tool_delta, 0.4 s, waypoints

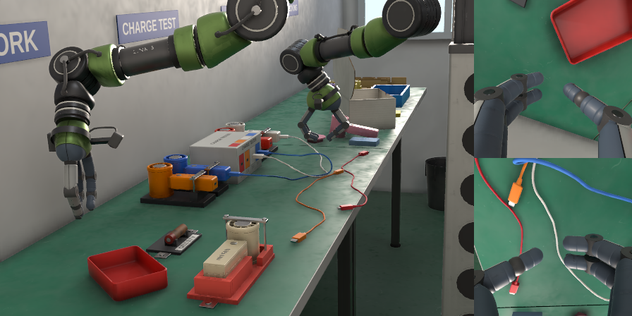R 212 390 1703, -4 100 3, -97 -4 23, 22, tips 0 -20 129, 12 19 130, -12 19 130. L -291 346 1087, 1 100 0, -1 0 -100, 24, tips 0 21 146, 12 -20 146, -12 -21 147. Base. Camera 1263, -1 24 97, 100 5 0

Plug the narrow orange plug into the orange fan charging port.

R550464501496499559501t500500500i500500500m500500500 L500500500500500500501t500499500i500500501m500500500 B500500500
